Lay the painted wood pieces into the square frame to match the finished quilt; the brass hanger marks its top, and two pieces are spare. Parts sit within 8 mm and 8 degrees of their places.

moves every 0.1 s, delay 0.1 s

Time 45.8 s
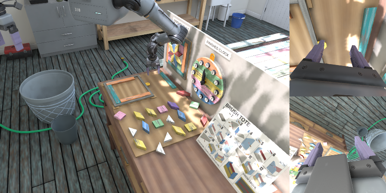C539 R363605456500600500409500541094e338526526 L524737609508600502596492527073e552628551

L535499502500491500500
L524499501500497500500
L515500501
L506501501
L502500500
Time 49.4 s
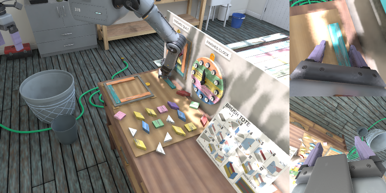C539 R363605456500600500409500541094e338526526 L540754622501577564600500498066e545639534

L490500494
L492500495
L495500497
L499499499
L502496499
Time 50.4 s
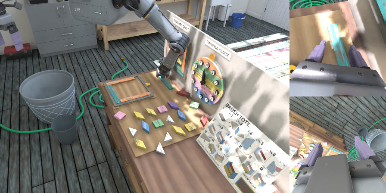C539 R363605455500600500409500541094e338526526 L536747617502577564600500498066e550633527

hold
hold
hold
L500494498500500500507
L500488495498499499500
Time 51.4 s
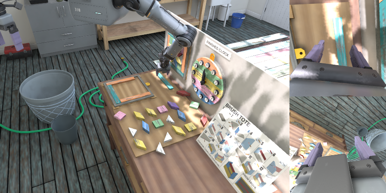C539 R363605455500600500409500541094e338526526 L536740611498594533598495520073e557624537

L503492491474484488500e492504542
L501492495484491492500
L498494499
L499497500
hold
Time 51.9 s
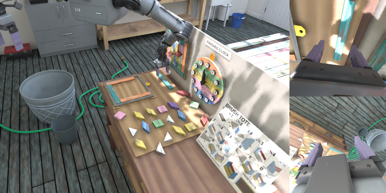C539 R363605455500600500409500541094e338526526 L536737608508600504591491540073e555625548

hold
hold
L501508500
L501517500
L501526500
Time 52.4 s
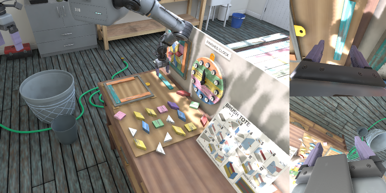C539 R363605455500600500409500541094e338526526 L536739609508600503591491540073e553627550

L502531501500499500500
L503530501
L502524501
L501517501e490510502
L500511500e493507500
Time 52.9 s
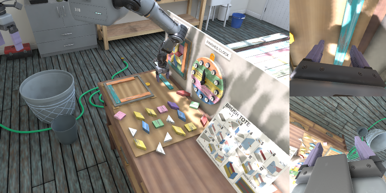C539 R363605455500600500409500541094e338526526 L537754609508600503591491541073e547633554

L501505500
hold
hold
L499500499500500500460
L500500499500500500460
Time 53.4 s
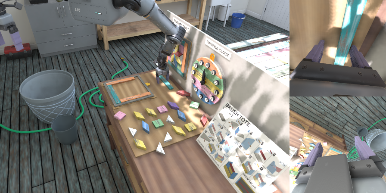C539 R363605455500600500409500541094e338526526 L538756609508600503591491541073e546634554

L500501500500500500460
hold
hold
hold
hold
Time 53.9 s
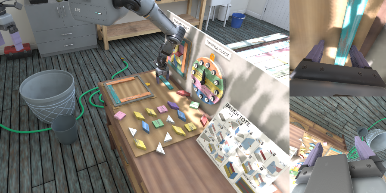C539 R363605455500600500409500541094e338526526 L538756609508600503591491541065e546634554

L500500500500500500463
hold
hold
hold
hold
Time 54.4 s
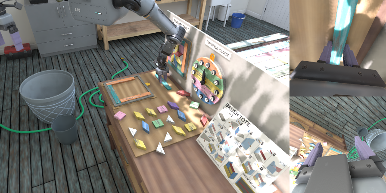C539 R363605455500600500409500541094e338526526 L538756609508600503591491541033e546634554

hold
hold
L500494500
L499487499
L498477499
L493470498
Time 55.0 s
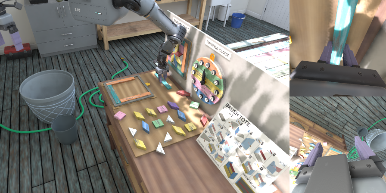C539 R363605455500600500409500541094e338526526 L537752609508600503591491541033e549631552

L477470494
L459476488e503499489
L445487484e494509492
L440498482
L442504484500501501500
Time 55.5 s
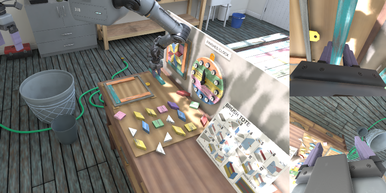C539 R363605455500600500409500541094e338526526 L518740603508600504591491541033e549632548

L449507486
L460512488
L471516492
L485515496e488511500
L495512498
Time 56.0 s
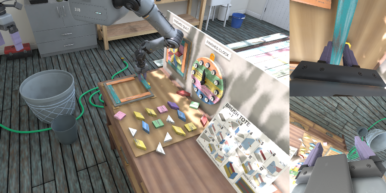C539 R362605455500600500409500541094e338526526 L495746597508600503591492540033e541640550

L499507499
hold
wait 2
L500500500
L500502500500500499500
L499504499
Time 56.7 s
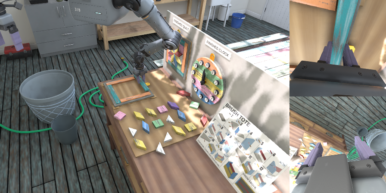C539 R363605455500600500409500541094e338526526 L494749597508600504591491540033e540640550

L499505499
L500504500
L499503499
L498502498
L499503498
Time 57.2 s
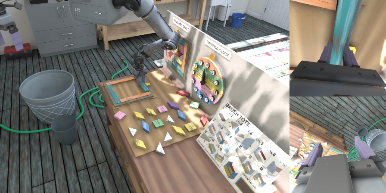C539 R363605456500600500409500541094e338526526 L494751596508600504591491540033e539641551

L500504500
L500505501
L500504501
L501502501
hold
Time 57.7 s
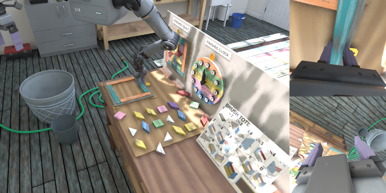C539 R363605455500600500409500541094e338526526 L494753596508600504591491540033e538642551

L500500500
hold
L500500500500500500510
L500500500500500500506
hold
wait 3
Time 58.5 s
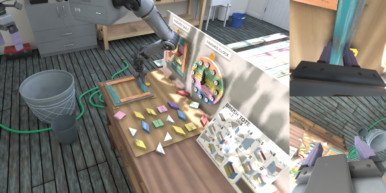C539 R363605455500600500409500541094e338526526 L494753596508600504591491540042e538642551

hold
hold
L500492500
L501483497500500500534
L505474487
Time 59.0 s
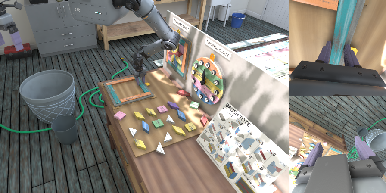C539 R363605456500600500409500541094e338526526 L494748595508600504591491540039e540640550

L508469473e522486475
L513478454499500501500e526482463
L517492439e527477457
L518500432499500502500e525473456
L518502432e521471457
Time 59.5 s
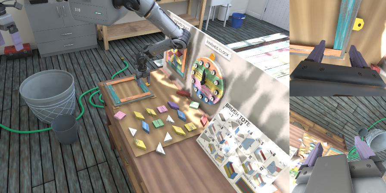C539 R363605455500600500409500541094e338526526 L502741566506600503591493540073e553629531

L518503432499500502500e517471460
L518503432499500502500e512472463
L518503433500500502500
L518503433500500502500
L519503434499500502500
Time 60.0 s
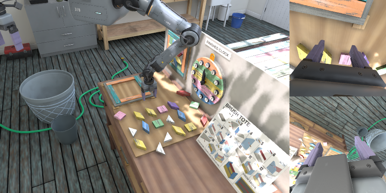C539 R363605455500600500409500541094e338526526 L511742532503600501592497540073e559615512

L519503435499500502500
L518503438500500502500
L515503443
L513502452
L510501463
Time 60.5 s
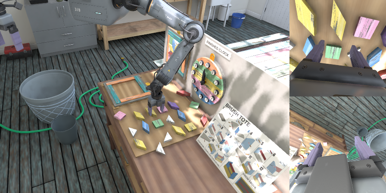C539 R363605455500600500409500541094e338526526 L520744500500600501592499540073e559608503

L507501475
L504501484
L502501493
hold
hold
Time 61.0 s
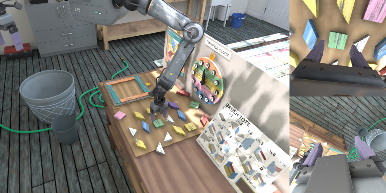C539 R363605455500600500409500541094e338526526 L522744492500600501592499540073e559608502

L500507499499500501500
L499515499
L499520500
L499520500
L500516500
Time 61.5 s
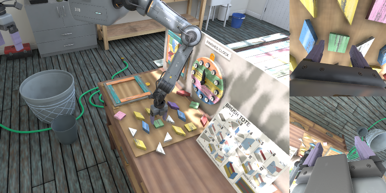C539 R363605455500600500409500541094e338526526 L522753492499600500592500540073e556615503

L500510500
L500505500
hold
L501500500
L501499500500500500472
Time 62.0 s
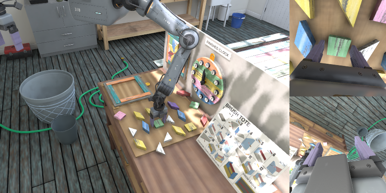C539 R363605455500600500409500541094e338526526 L522755492499600500592501540073e555617504

L500500500
L500501500
hold
hold
hold
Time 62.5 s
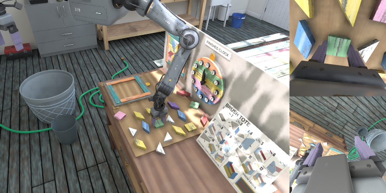C539 R363605455500600500409500541094e338526526 L522755492499600500592501540056e555617504

hold
hold
L500493500
L500484501
L499473505e509477492
L494466513500502500500
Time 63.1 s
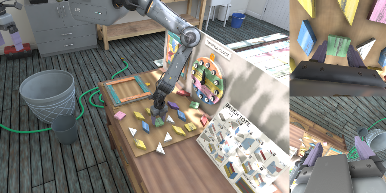C539 R363605456500600500409500541094e338526526 L521748493500600500592500540056e558611502

L487470531500508500500
L480480552500515500500
L475491564500524500500
L473498567500531500500
L472501567500533500500
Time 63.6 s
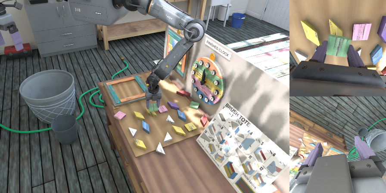C539 R363605455500600500409500541094e338526526 L511739520500600500600500506056e560609506

L473501567500533500500
L473501567500534500500
L473501568500534500500e485536527
L473501568500534500500e479539528
L473501566499534500500e474541531
